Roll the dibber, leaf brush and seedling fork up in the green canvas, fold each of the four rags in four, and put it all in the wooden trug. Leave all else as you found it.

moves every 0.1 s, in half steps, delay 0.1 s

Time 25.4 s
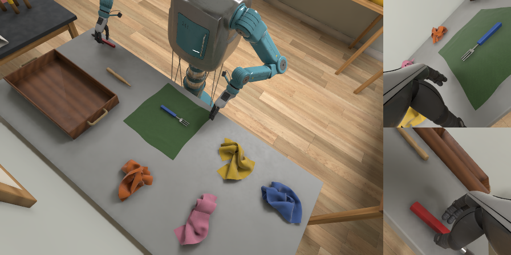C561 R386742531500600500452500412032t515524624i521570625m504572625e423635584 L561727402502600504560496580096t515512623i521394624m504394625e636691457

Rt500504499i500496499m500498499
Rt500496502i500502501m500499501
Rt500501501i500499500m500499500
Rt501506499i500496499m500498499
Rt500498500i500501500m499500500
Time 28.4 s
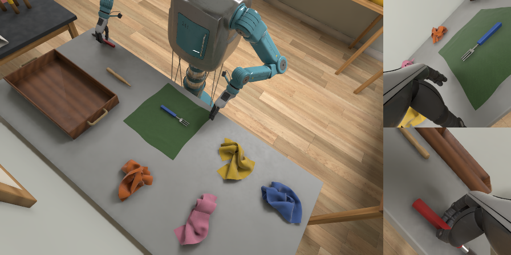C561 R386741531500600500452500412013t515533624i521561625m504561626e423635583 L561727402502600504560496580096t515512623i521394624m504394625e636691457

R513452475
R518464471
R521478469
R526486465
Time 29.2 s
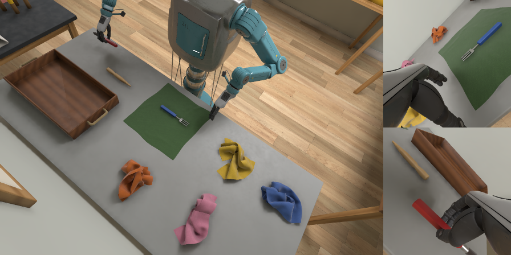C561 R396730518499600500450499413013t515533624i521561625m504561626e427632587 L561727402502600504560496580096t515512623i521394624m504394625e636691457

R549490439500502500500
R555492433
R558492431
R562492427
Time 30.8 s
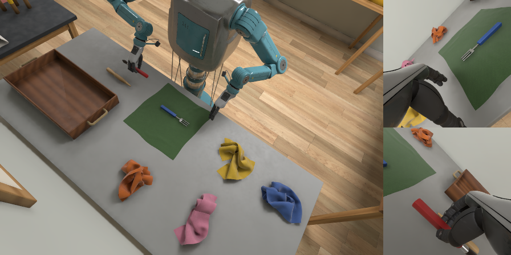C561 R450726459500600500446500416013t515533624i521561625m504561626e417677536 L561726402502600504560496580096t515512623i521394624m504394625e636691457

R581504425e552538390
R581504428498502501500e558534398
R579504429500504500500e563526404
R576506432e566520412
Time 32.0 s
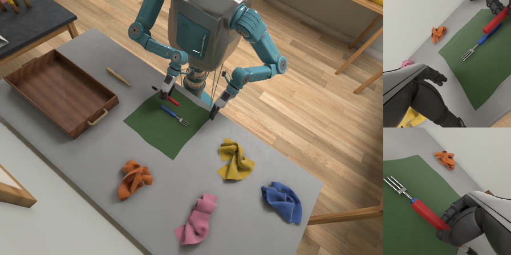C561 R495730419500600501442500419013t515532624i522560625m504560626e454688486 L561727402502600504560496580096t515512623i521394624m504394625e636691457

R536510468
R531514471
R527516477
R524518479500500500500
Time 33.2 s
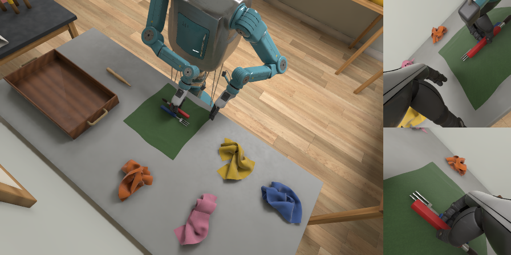C561 R509738407500600500441500419013t515532624i522560625m504560626e471686478 L561727402502600504560496580096t515512623i521394624m504394625e636691457

R500506500
R501510502
R501512502
R500512500
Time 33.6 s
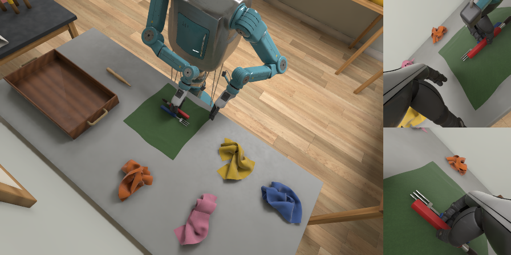C561 R509739407500600500441500419013t515532624i522560625m504560626e471686478 L561727402502600504560496580096t515512623i521394624m504394625e636691457

R500512500
R503512500
R503510500
R500500500
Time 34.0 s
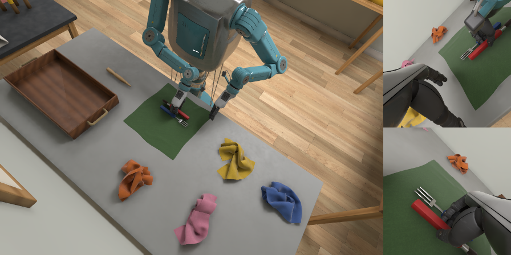C561 R509742407500600500441500419013t515532624i522560625m504560625e472687479 L561727402502600504560496580096t515512623i521394624m504394625e636691457

hold
hold
hold
hold
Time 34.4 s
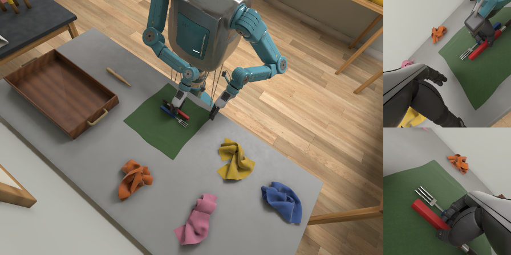C561 R509742407500600500441499419013t515532624i522560625m504560626e472687479 L561727402502600504560496580096t515512623i521394624m504394625e636691457

hold
Rt502513496i499492497
R498500501t501506499i499496499m500497499
Rt500499500i500501500m500501500
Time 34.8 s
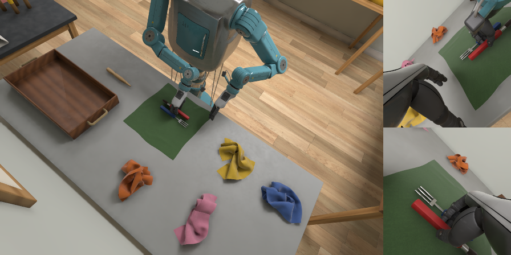C561 R509742407500600500441500419013t516532624i522560625m504560626e472687479 L561727402502600504560496580096t515512623i521394624m504394625e636691457

hold
Rt500499500i501502500m500502500
Rt500498500i500502500m500503500
Ri500502500
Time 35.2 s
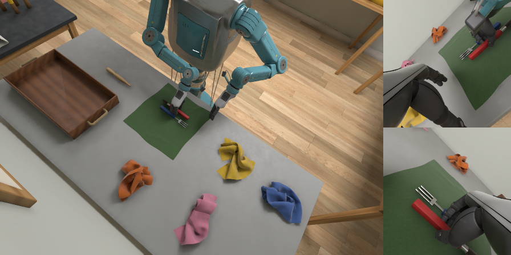C561 R509742407500600500441500419017t516530624i522562625m504562626e471687479 L561727402502600504560496580096t515512623i521394624m504394625e636691457

Rm500503500
Ri500501500
Rt500500499
hold
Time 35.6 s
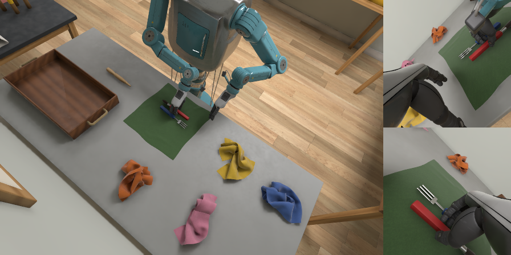C561 R509742407500600500441500419021t515529624i522564625m504565625e471687479 L561727402502600504560496580096t515512623i521394624m504394625e636691457

hold
hold
Rm500499500
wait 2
R502502499
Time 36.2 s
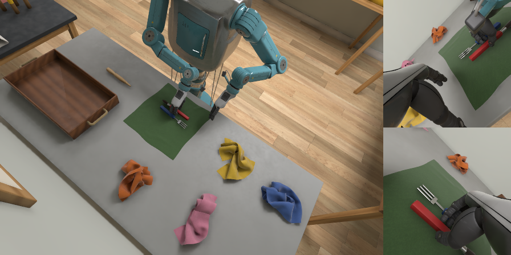C561 R509742407500600500441500419021t515529624i522564625m504564625e471687479 L561727402502600504560496580096t515512623i521394624m504394625e636691457

hold
Rt500500501
R500500500m500502500
Ri500501500
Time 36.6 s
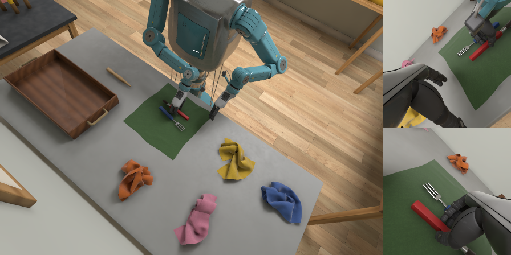C561 R509742407500600500441500419020t515529624i522564625m504564625e472687479 L561727402502600504560496580096t515512623i521394624m504394625e636691457

Rm500501500
R500496500i499501500
R500484500
R501472502
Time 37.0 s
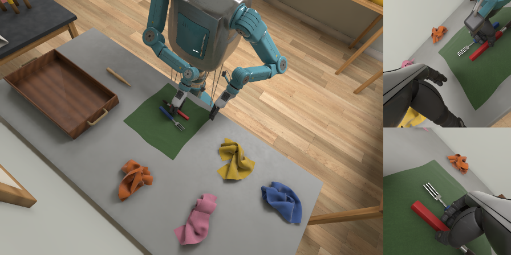C561 R509741407500600500441500419022t515529624i521565625m504565625e472687479 L561727402502600504560496580096t515512623i521394624m504394625e636691457

R500466503
R497468502t500496500i500504500m500504500
R494474502502500499500t500491500i500509500m500509500
R490482507t500489500i500511500m500511500
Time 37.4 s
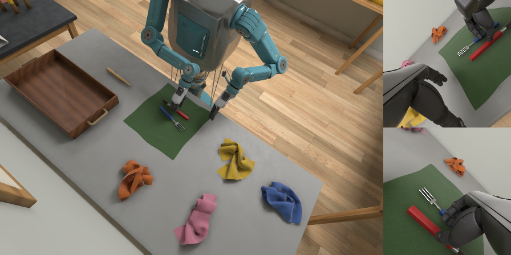C561 R509735407500600500441500419025t515527625i521567625m504567625e470685478 L561727402502600504560496580096t515512623i521394624m504394625e636691457

R481486512
R469488519t500495500
R455488524e444492513
R442488532e427482516
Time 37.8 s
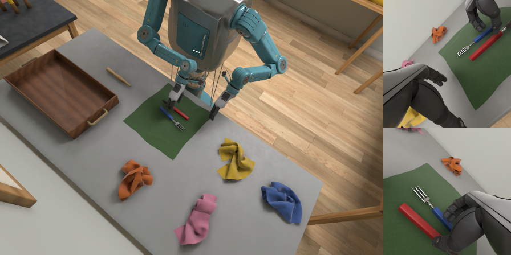C561 R504732410501600500441501419044t515517625i521576625m504576625e465685479 L561727402502600504560496580096t515512623i521394624m504394625e636691457

R429488539e418484528
R420490546e417492543
R411492551e416496554
R406494555e416494564
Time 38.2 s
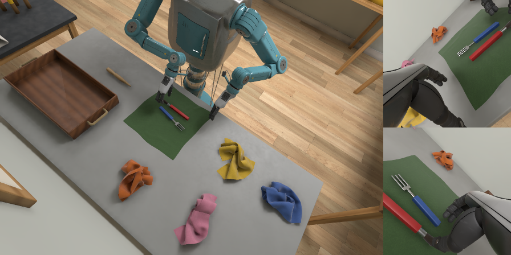C561 R489729419501600500441500419045t515517625i521577625m504577625e449683485 L561726402502600504560496580096t515512623i521394624m504394625e636691457

R404496556e419492572
R406496555e430496579
R411498551
R415500547
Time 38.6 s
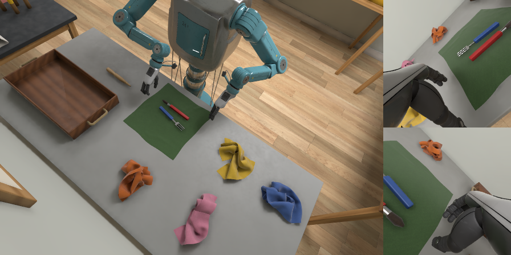C561 R469728430501600500441500419045t515517625i521577625m504577625e432682500 L561727402502600504560496580096t515512623i521394624m504394625e636691457

R421502545
R426504544
R429504542500500500500e461476568
R430504541
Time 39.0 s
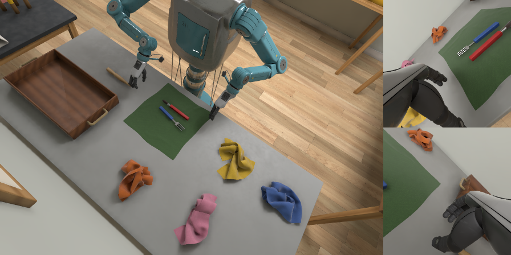C561 R453729439501600500441500419045t515517625i521577625m504577625e422679515 L561727402502600504560496580096t515512623i521394624m504394625e636691457

R430506541
R434508538
R438508537
R440508536
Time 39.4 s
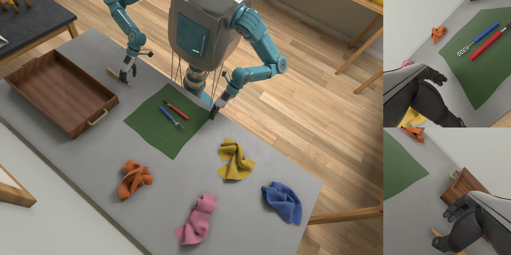C561 R439730447501600500441500419045t515517625i521577625m504577625e416674529 L561727402502600504560496580096t515512623i521394624m504394625e636691457

R443508534
R446510531e488474544
R450510531
R455508527
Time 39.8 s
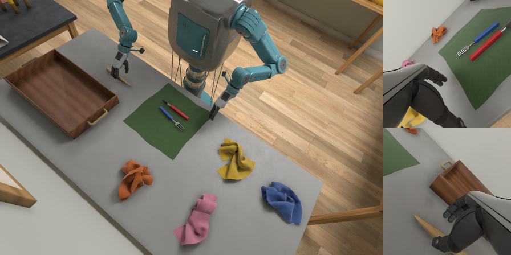C561 R427732454501600500441500419045t515517625i521577625m504577625e413670540 L561727402502600504560496580096t515512623i521394624m504394625e636691457

R458508524
R466508521
R481506512
hold
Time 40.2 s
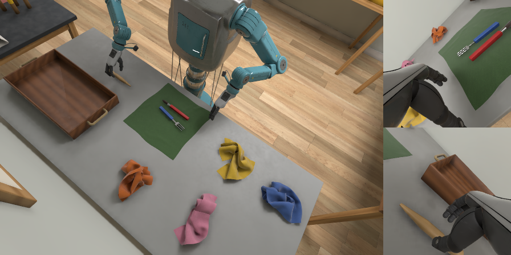C561 R419733459501600500441500419045t515517625i521577625m504577625e413667547 L561727402502600504560496580096t515512623i521394624m504394625e636691457

hold
R500516500t500503500i500499500m500499500
R500532500
R500542500t500507499i500496499m500498499
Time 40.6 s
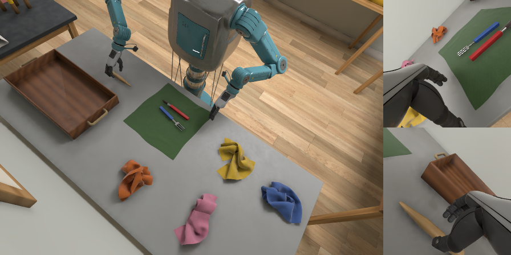C561 R419736459500600500441500419044t515518625i521576625m504576625e413667547 L561727402502600504560496580096t515512623i521394624m504394625e636691457

R500538500t500503500i500498500m500498500
R501524502t500503500i500498500
R501510502t500507499i500495500m500497500
R500502500500500503500t500501500i500499500m500499500
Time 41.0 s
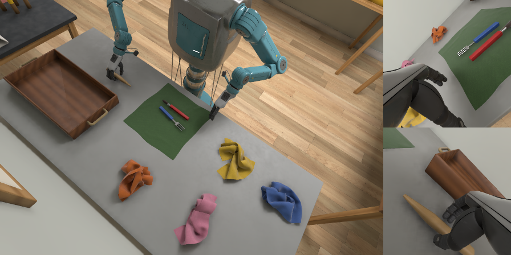C561 R419742459501600500441500419037t515522624i521574625m504574625e414670546 L561727402502600504560496580096t515512623i521394624m504394625e636691457

Rt500498500i500499500m500499500
R500500500500500500500
Rt500503500i500496500m500495500
Rt500504500
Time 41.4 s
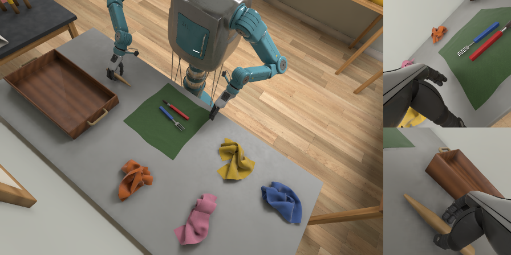C561 R419742459500600500441500419035t515522624i521572625m504573625e414671546 L561727402502600504560496580096t515512623i521394624m504394625e636691457

Ri500496500m500495500
Rt500504500i500496500m500495500
Ri500496500m500495500
Rt500503500i500496500m500495500
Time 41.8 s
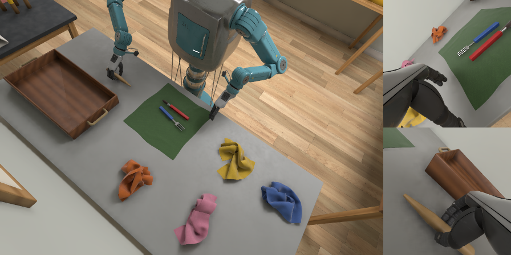C561 R419742459500600500441500419024t515527624i521567625m504566625e414671546 L561727402502600504560496580096t515512623i521394624m504394625e636691457

Rt500504500i500496500m500495500
Rt500499500i500496500m500495500
Ri500495500m499500500
R500500500t500505499i500498499m500499499
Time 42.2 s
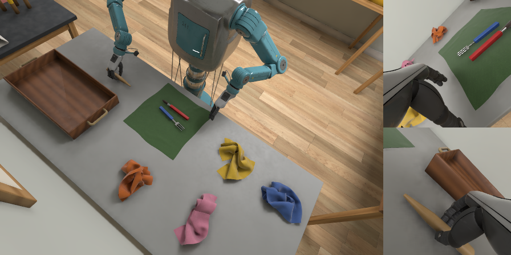C561 R419742459500600500441500419020t516528625i521563625m504562626e414671546 L561727402502600504560496580096t515512623i521394624m504394625e636691457

Rt500512497i500497498m500498498
Rt501516496i500495498m500496498
hold
Rt501512497i500493498m500495498
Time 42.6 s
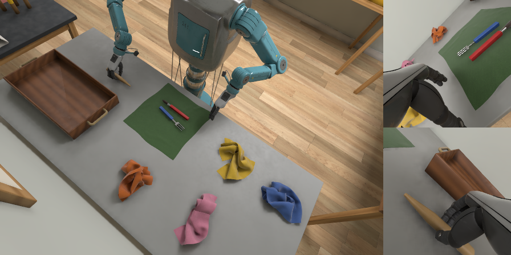C561 R419742459500600500441500419018t516530624i521563625m504563625e414671546 L561727402502600504560496580096t515512623i521394624m504394625e636691457

Ri500492498
hold
hold
R505476496
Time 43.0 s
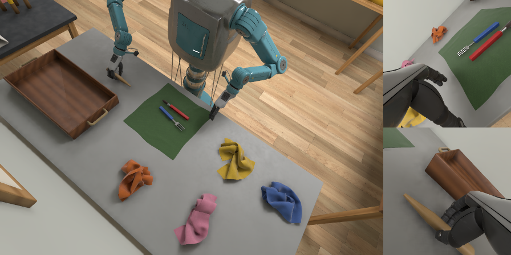C561 R419742459500600500441500419017t516530624i522562625m504562625e414671546 L561727402502600504560496580096t515512623i521394624m504394625e636691457

R512454493
R519448488
R523458485
R531468478e497496472
